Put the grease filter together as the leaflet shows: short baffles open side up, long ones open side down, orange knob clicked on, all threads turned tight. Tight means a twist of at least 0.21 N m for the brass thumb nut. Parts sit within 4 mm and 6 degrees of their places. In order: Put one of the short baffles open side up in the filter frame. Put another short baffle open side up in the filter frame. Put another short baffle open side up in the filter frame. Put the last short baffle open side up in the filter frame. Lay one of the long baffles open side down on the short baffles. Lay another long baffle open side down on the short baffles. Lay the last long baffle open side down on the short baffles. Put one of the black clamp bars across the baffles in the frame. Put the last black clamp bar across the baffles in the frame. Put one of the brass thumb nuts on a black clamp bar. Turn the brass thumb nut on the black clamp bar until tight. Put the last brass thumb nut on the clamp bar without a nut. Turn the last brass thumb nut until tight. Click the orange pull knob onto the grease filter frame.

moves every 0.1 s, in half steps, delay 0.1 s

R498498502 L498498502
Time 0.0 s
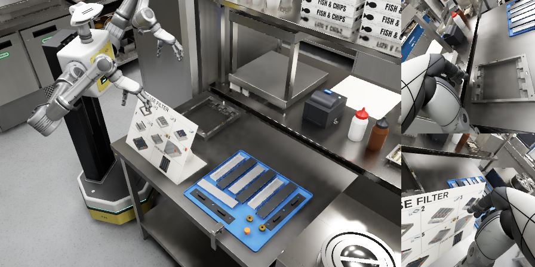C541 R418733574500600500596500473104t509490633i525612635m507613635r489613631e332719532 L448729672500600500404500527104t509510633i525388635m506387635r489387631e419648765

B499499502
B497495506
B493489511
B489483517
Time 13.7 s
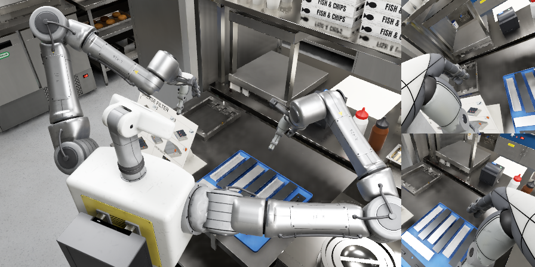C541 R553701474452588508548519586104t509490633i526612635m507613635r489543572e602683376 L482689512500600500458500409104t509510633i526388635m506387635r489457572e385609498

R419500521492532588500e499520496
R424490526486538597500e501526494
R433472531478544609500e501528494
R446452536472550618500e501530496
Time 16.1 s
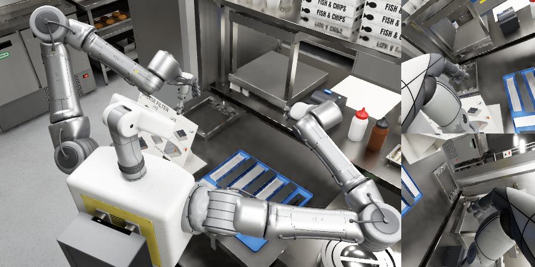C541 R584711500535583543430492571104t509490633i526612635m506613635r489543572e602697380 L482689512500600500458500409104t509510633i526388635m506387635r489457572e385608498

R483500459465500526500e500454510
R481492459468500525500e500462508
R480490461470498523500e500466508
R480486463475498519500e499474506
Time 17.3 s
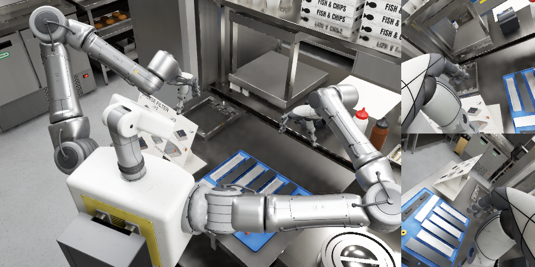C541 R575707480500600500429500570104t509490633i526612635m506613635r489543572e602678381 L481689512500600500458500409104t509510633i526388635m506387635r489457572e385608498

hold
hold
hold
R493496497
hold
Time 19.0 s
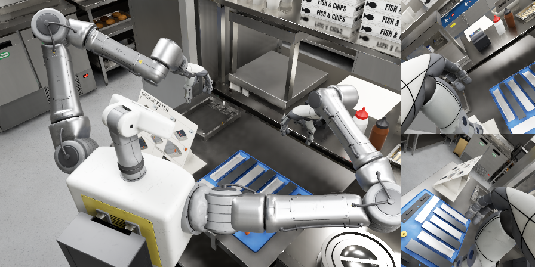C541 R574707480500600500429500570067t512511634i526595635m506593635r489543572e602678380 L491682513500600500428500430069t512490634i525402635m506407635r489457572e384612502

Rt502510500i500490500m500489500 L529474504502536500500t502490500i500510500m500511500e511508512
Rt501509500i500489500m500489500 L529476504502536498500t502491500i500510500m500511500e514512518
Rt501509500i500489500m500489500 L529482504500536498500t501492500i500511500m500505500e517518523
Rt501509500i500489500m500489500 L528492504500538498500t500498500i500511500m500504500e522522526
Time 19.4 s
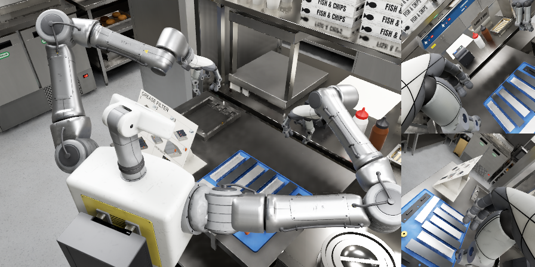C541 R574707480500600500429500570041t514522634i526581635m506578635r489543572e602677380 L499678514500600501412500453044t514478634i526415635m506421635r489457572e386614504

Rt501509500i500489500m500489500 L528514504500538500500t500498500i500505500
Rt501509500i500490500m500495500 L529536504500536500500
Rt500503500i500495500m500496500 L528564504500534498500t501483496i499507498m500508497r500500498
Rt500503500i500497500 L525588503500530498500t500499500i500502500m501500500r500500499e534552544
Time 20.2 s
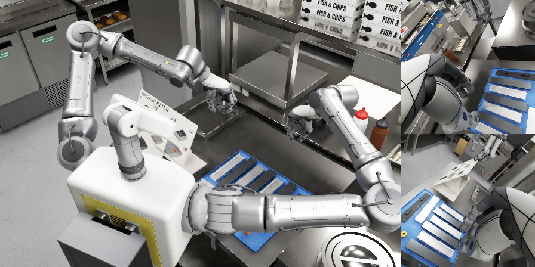C541 R574707480500600500429500570004t517542632i525562634m506562633r489544570e602677380 L511705516499600500400499499034t514474634i525424635m507424635r489457571e399630520

Rt501515494i499492497m500493497r500500498 L516604501500522498500e540566536
Rt499495502i500502501m500503501r500500501 L517604503500522498500e542568532
Rr500500502 L517602503500522498500
Rm500507503 L517602503500524500500
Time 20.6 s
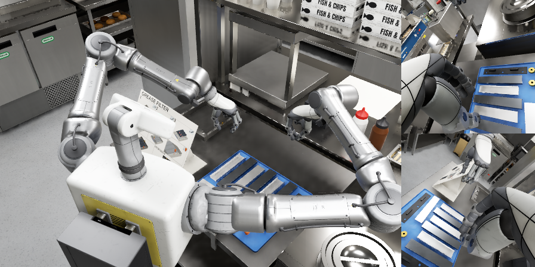C541 R574707480500600500429500570002t518543632i525562634m507562633r489544570e602677380 L516728517500600500401500517034t514475634i525424635m507424635r489457571e407644527

L517602503500524500500
Rt500499500 L516602501502522498500e543584520
L516602501502522498500e540584514
L519600502500522498500e543596511
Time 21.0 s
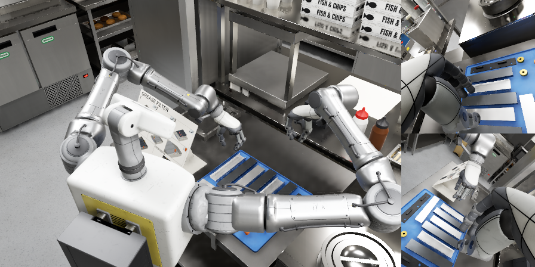C541 R574707480500600500429500570014t516536634i525565635m507566635r489544571e602677380 L520751518500600500406500534034t514475634i525424635m507424635r489457571e416661532

L519602502500522500500e540606508
L519602502502524500500e537606500
L519602502502526498500e538612494
Re502506508 L519600502502526498500e538610486
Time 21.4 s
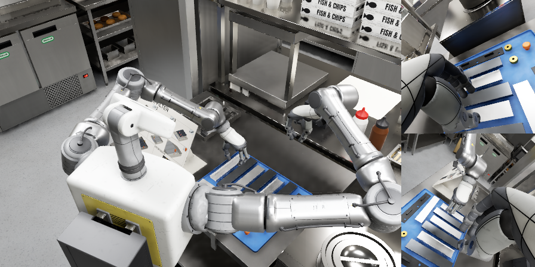C541 R574707480500600500429500570014t516536634i525565635m507566635r489544571e602677380 L525774519500600500414500550034t514475634i525424635m507424635r489457571e424682534

L519588502502526500500e546600478
L519574502502526500500e549588471
L516558499500524500500e543572471
L513538501502520500500e537550474
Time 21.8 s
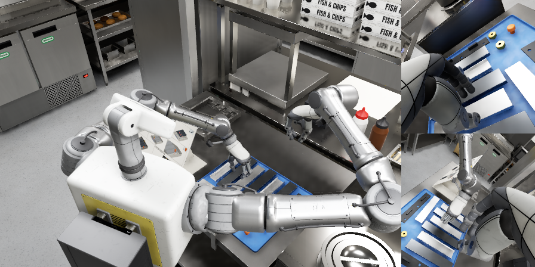C541 R574707480500600500429500570014t516536634i525565635m507566635r489544571e602677380 L530792519500600500425500566034t514475634i525424635m507424635r489457571e433704530

L506520501502512500500e525528482
Le512510491
hold
hold
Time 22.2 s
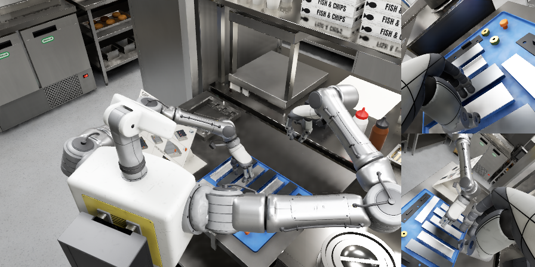C541 R574707480500600500429500570014t516536634i525565635m507566635r489544571e602677380 L532796520500600500431500572034t514475634i525424635m507424635r489457571e437711527

hold
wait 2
L496496499
hold
hold
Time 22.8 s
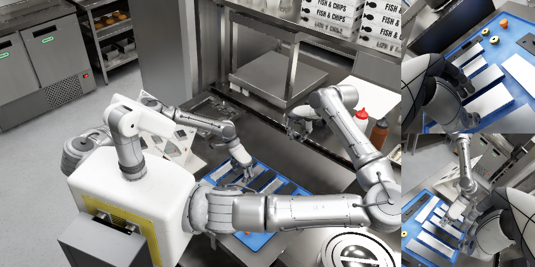C541 R574707480500600500429500570014t516536634i525565635m507566635r489544571e602677380 L532796520500600500430500572034t514475634i525424635m507424635r489457571e437710527

hold
L502510491500500498500
L505524487
L504530491
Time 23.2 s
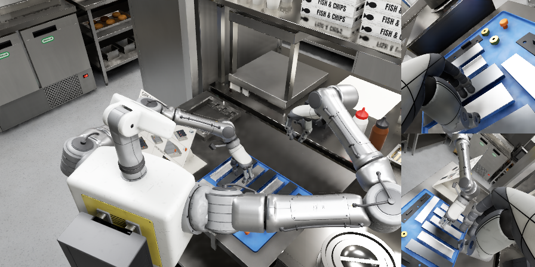C541 R574707480500600500429500570014t516536634i525565635m507566635r489544571e602677380 L532798519500600500430500572034t514475634i525424635m507424635r489457571e437711526

L501528496
L498522498
L496514499
hold
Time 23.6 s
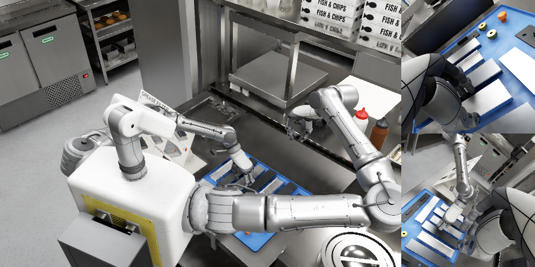C541 R574707480500600500429500570014t516536634i525565635m507566635r489544571e602677380 L533804518500600500430500572034t514475634i525424635m507424635r489457571e439716524

hold
hold
L496500499t499503500i500496500m500497500
L496504499t499505500i500495500m500495500
hold
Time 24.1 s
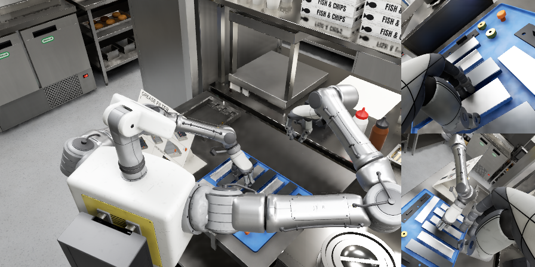C541 R574707480500600500429500570014t516536634i525565635m507566635r489544571e602677380 L533805518500600500430500572038t514476634i526422636m507422635r489457571e439717524

L498502498i500498500
L494504501m499498500
L493504504i500499500
L493504504
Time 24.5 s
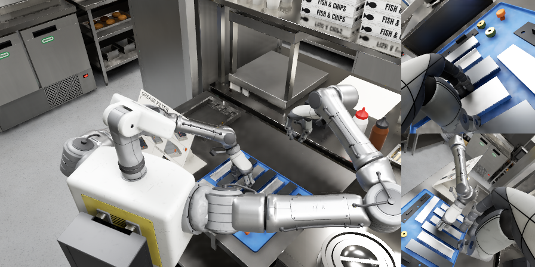C541 R574707480500600500429500570014t516536634i525565635m507566635r489544571e602677380 L532806519500600500430500572043t514479634i526419635m507420635r489457571e439718523

L492502502
L494502501
hold
hold
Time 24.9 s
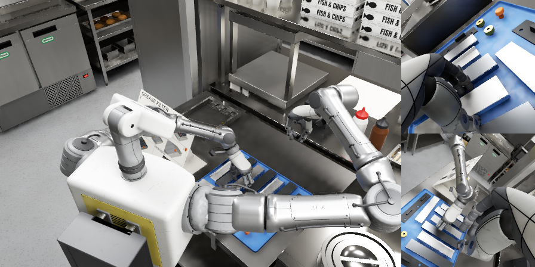C541 R574707480500600500429500570014t516536634i525565635m507566635r489544571e602677380 L531806519501600500430501572044t514479634i526419635m506419635r489457571e438718524

R493486508507494505500 Lt500498500i500502500m501500501
R487472517513486514500 L497500496t501495500i500505500m501504501
R483464524516482519500 Li500505500
R481462528517480523500 Lt500499500i500505500m500505500
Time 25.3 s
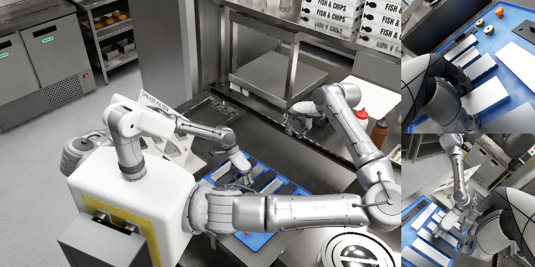C541 R573703483493600506425491565014t516536634i525565635m507566635r489544571e602679382 L531807519500600500430500572040t514477634i526422636m507421636r489457571e439718523

R482460530518478525500 Lt500495499i500502499m499502499
R480458531518478525500 Lt501484497i499506499m499506498r500500497
R480458533518478525500 Lt502475494i499509498m499509497
R480460533516478527500 Lt502475493i499511497m500511496r500500497
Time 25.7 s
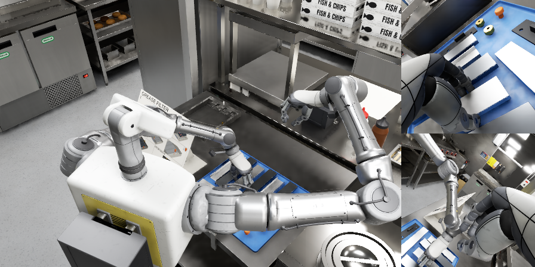C541 R568694490473595516419468550014t516536634i525565635m507566635r489544571e603685390 L532807519500600500430500572037t514476634i526423635m506422635r489457570e439718523

R480462531514478528500 Lt502475493i499513497m500513496r500500497
R480462533514478528500 L496492499t502476494r500500497
R481464535512480530500e488528570 L494466501497498496500t502476493r500500497e492482510
R479470535511482530500 L491434504492496493500t502475493r500499497e478466521
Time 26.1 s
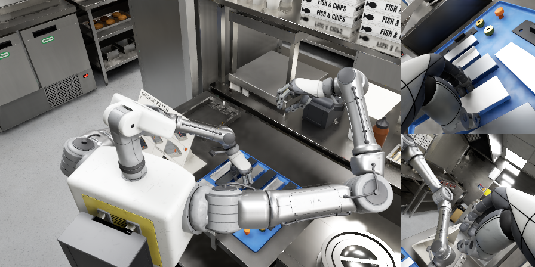C541 R564686498451585520421447531014t516536634i525565635m507566635r489544571e602693404 L531806519501600500430501572036t514476634i526423635m507423635r489457566e438718524

R477478536511484532500 L487408507489494488500t502475493r500499497e463462528
R475486538511486534500e473566577 L485394507487494484500t502475493r500499497e450464527
R475494538509490535500e462586580 L485388507482492483500t502475493e444474524
R476506540507492535500e458584570 L487388507479490480500t502475493r500499498e445480520
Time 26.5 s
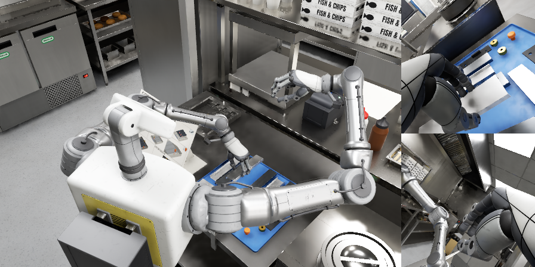C541 R559681506429568519434427517014t516536634i525565635m507566635r489544571e598702418 L530786520510599492428513568036t514476634i526423635m507423635r489455562e429709530

R476514540510496537500e454584561 L487388507479490478500t502475493e444484516
R475520538510498537500e450584553 L487390507481490475500t502475493r500498499e445492512
R473526538508500537500e441586551 L489390504479490476500t502475493e447498509
R473528538508502537500e438580546 L488388502478490474500t502475493e450502506
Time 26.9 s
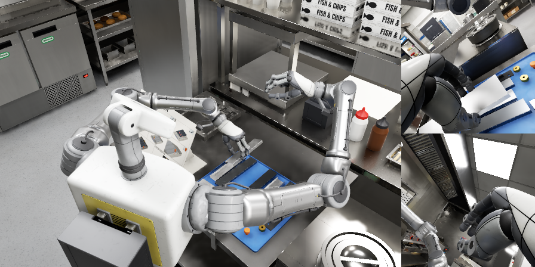C541 R554684515413545521457410510014t516536634i525565635m507566635r489544571e589720430 L528762522527594479427535559036t514476634i526423635m507423635r489454560e415704534

R473530538510502537500 L487390505480488474500t502475493e454508504
R471530539510502537500e435562540 L487390505480488474500t502475493e455508501
R473528536509502533500e427558544 L487392505480490472500t502475493e459510500
R476526532508502529500e434546538 L489394504479490470500t502475493e463516498
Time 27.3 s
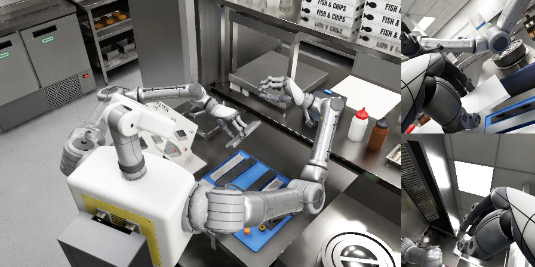C541 R549689524404517524483402504014t516536634i525565635m507566635r489544571e576736439 L527738522547583469431556546036t514476634i526423635m507423635r489453560e403703536

R481520525505502523500 L489400504481488469500t502475493
R485512517504502518500 L488408502481488469500t502475493
R491506508 L488418502481488467500t502475493e476566485
R496500501501500504500 L488430502483488467500t502475493e483580479
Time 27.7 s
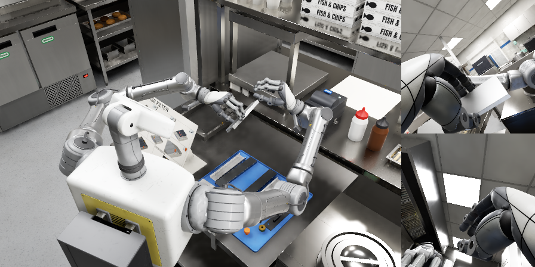C541 R545693530403501525499400500014t516536634i525565635m507566635r489544571e565745444 L525716523566566464443575532036t514476634i526423635m507423635r489453560e395706535

L490444502483488467500t502475493e492590473
L490452502482488465500t502475493e502594469
L490456502484486464500t502475493
L490458502484486464500t502475493
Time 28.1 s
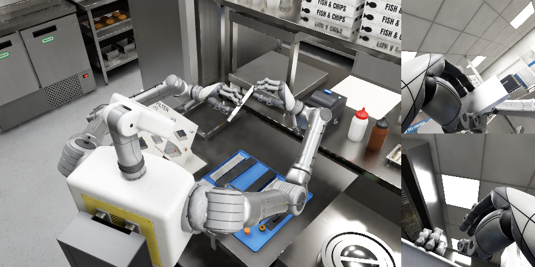C541 R545693530403500525500400500014t516536634i525565635m507566635r489544571e564745444 L524703524583543464461590517036t514476634i526423635m507423635r489453560e391722530

R497498496 L492458500486488464500t502475493
L492460502488488464500t502475493e538598449
L492462500489488468500t502475493e544590446
L494466499490490471500t502475493e543572452
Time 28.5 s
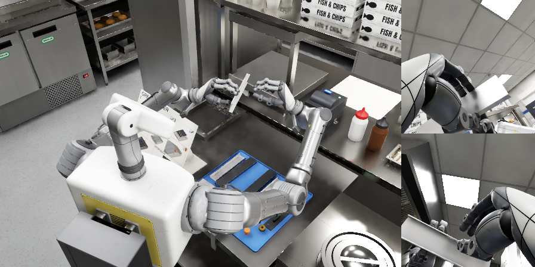C541 R545693530403500525500400500014t516536634i525565635m507566635r489544571e564745444 L523693525594517470484599506036t514476634i526423635m507423635r489453560e394739522

L494472499493492475500t502475493
L496480499494494481500t501475493
L498488498t501475493
L498494498499498496500t501475493
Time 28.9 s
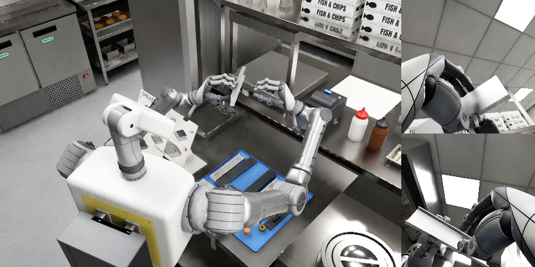C541 R545693530403500525500400500014t516536634i525565635m507566635r489544571e564745444 L522688525597501474499600500036t514476634i526423635m507423635r489453560e401751514

Lt501475493
Lt501475493
Lt501475493
Lt501475493
Lt501475493
R499498496 L497498496t501475493
Lt501475493
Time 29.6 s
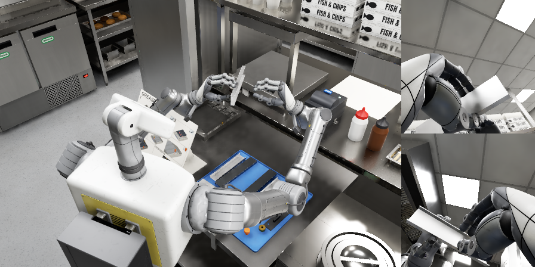C541 R545693530403500525500400500014t516536634i525565635m507566635r489544571e564745444 L522687526597500475500600500036t514476634i526423635m507423635r489453560e402752513

L497498496t501475493
Lt501475493
Lt501475493
R484498501502500500500 Lt501475493
R462498504504502501500 Lt501475493
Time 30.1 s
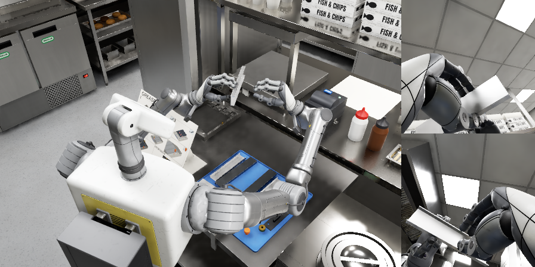C541 R545693530403500525500400500014t516536634i525565635m507566635r489544571e564745444 L522687525597500475500600500036t514476634i526423635m507423635r489453560e402752513

R446498507507504503500 Lt501475493
R441498510505504503500 Lt501475493
R447498511502504502500 Lt501475493
R459498509502502502500 Lt501475493
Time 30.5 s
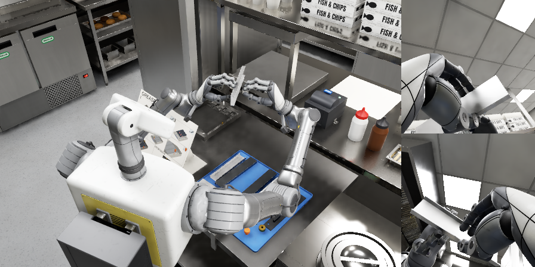C541 R534693533404498528502400497014t516536634i525565635m507566635r489544571e559749446 L522687525597500475500600500036t514476634i526423635m507423635r489453560e402752513

R474498503 Lt501475493
R488498501 Lt501475493
Lt501475493
Lt501475493
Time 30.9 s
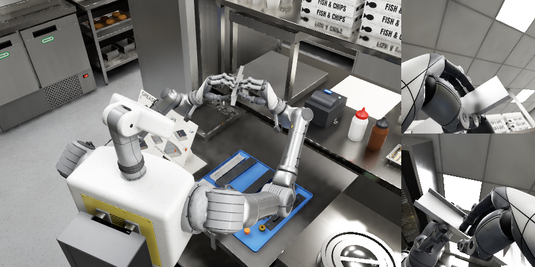C541 R530693534404497528502400496014t516536634i525565635m507566635r489544571e555751447 L522687526597500475500600500036t514476634i526423635m507423635r489453560e402752513

Lt501475493
R497498496t501503500i500496500m500497500 Lt501475493
R495498497t501505500i500495500m500495500 Lt501475493
R496498499i500494500m500495500 Lt501475493
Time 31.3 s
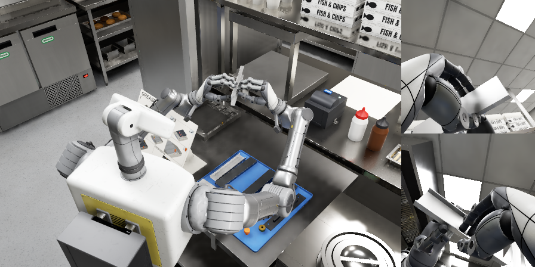C541 R530693534404497528502400496011t516537634i525563636m507564635r489544571e555751447 L522687525597500475500600500036t514476634i526423635m507423635r489453560e402752513

Rt501504500i500494500m500495500 Lt501475493
Rt501504500i500494500m500495500 Lt501475493
Rt501504500i500499499m500495500 Lt501475493m500512496
R497498496t501504500m500498500 Lt501475493
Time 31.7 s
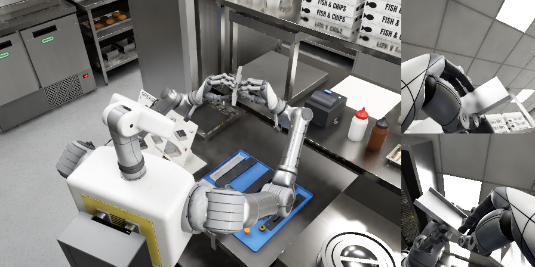C541 R530693534404497528502400496000t517542634i526558637m507558636r489544571e555751447 L522688526597500475500600500036t514476634i526423635m507423635r489453560e402752513

Rt500503499i499495499m500498499 Lt501475493i498512497
Rt501507497i499491498m500496497r500500498 Lt501475493
Rt501512495i498489497m499492496r500500497 Lt500487498i499506499m499506499
Rt501513495r500500497 L497498496t500499500i501500500m500500501
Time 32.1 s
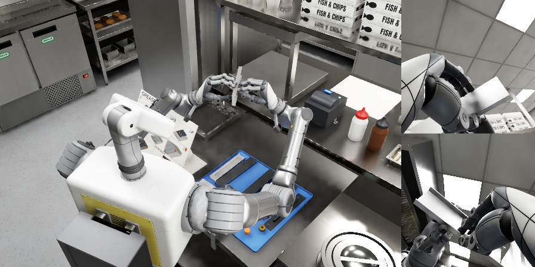C541 R530693534404497528502400496000t517543634i526557636m507557635r489544570e555751447 L522688525597500475500600500036t514476634i525423635m508423635r489453560e402752513

Rt501513495m499494497r500500497 Lt500501500i501499500m500499500
Rt501514495r500500497
Rt501514495m500495497r500500497 Li500499500m500499500
Rt501514495r500500497 L498498498t500500499i500498500m500498500
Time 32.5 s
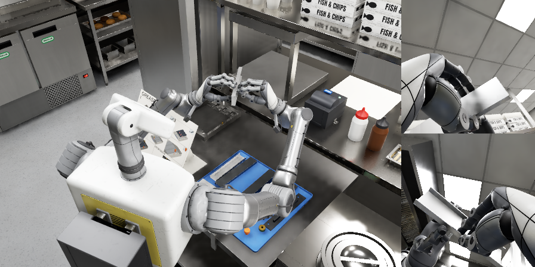C541 R530693534404497528502400496000t517543634i526556636m506556635r489544566e555751447 L522688525597500475500600500040t514479634i526422635m507422635r489453560e402753513

R515498493500500498500t501514495r500501497e514488499 L482498502t499503500i500495500m500495500
R543498483t501514495r500501497e529482492 L453498510t499504500r500502505
R567492468498500490500t501514495r500501497 L425502514504502507500t500503500r500503507
R578484455494500479500t501514495r500501498 L409510515508504519500t500501500r500503507
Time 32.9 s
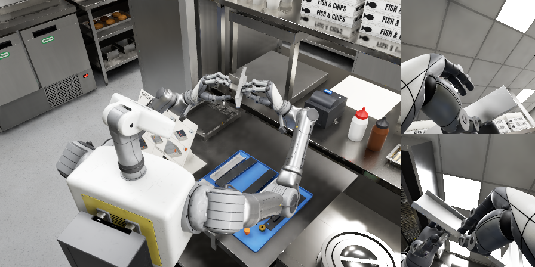C541 R536693532404498528501400497000t517543634i526556636m507557635r489545562e558749445 L515688527597501475499600500048t513482634i526417635m507417636r489455563e398753512

R577476449491500469500t501514495 L409518513512506528500t500499500i499500500r500501506e389440527
R568474447491498465500t501514495r500502499 L422520508515508534500
R563474448488498464500t501514495 L433520504518508535500
R563474450488500464500t501514495e568426471 L442522504517506533500r500500501
